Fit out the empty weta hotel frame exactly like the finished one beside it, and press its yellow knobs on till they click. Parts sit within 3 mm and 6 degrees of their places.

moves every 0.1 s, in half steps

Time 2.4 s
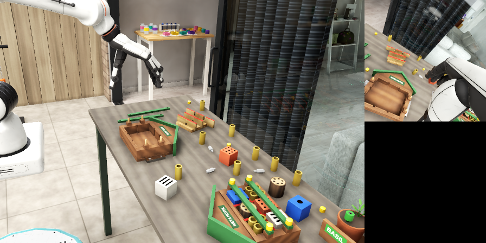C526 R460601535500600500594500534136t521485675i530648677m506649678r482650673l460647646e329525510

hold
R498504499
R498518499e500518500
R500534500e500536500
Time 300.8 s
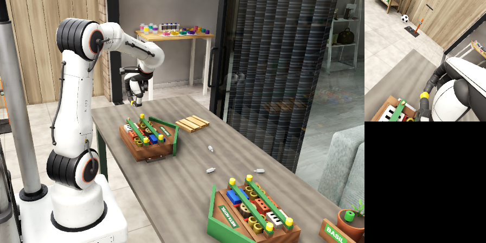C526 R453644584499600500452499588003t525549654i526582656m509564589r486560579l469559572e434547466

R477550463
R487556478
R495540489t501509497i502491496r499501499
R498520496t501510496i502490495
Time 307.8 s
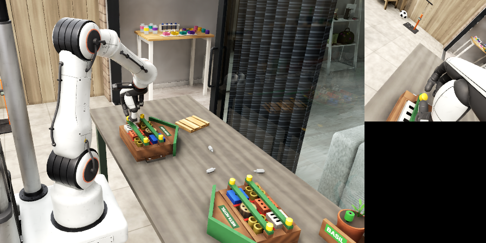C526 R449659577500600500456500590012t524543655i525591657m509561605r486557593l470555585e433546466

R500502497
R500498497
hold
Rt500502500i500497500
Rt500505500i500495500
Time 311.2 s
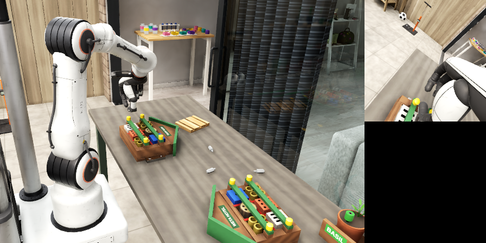C526 R448644576500600500456500590020t523537656i524594657m509562603r486558591l470556582e431545458

R497418483t496491510i497513511l500499502
R497420483t498495506i498507508
R497436488m500500501
R497456490t501499500
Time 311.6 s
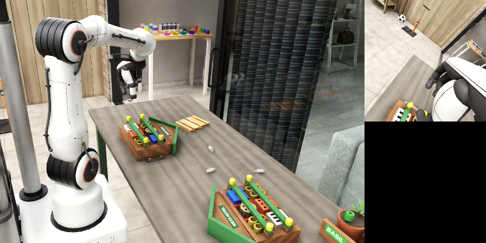C526 R447628573500600501456500590036t520527665i521607667m508561605r486557593l469555584e428545452

R499476494t500499500l501500500
Rt500499500
hold
hold
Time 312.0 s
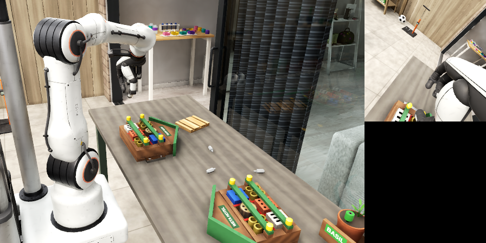C526 R447625573500600500456500590037t521526665i521607667m509561605r486557593l470555584e428545451

hold
hold
hold
hold
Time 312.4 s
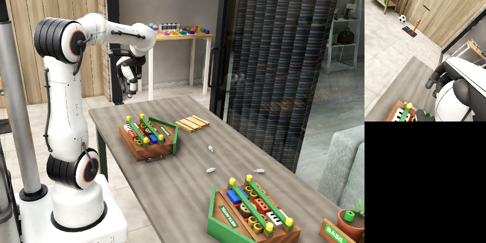C526 R447625573500600500456500590037t521526666i521607667m509561605r486557593l470555584e428545451

hold
hold
hold
hold
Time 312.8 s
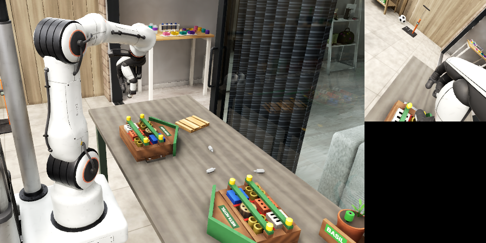C526 R447625573500600500456500590037t521526665i521607667m509561605r486557593l470555584e428545451

done
